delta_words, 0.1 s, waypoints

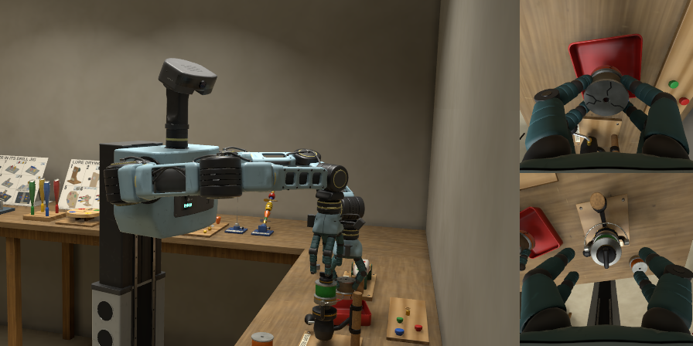R 179 395 1425, 0 100 0, -40 0 -92, 82, tips 19 -48 131, 19 50 131, -19 48 131, -19 -49 131. L 265 509 1644, 0 100 0, 99 0 -16, 34, tips 18 25 130, 19 -25 131, -19 -25 131, -19 25 131. Base. Camera 614, 0 12 99, 100 -3 0

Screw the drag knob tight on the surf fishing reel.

R down 18 ccw 2 close 27t500515500i500485500m500484500r500516500 L up 1 tipaway 0 close 14t500486496i502523492m502522492r502478493 B501500500
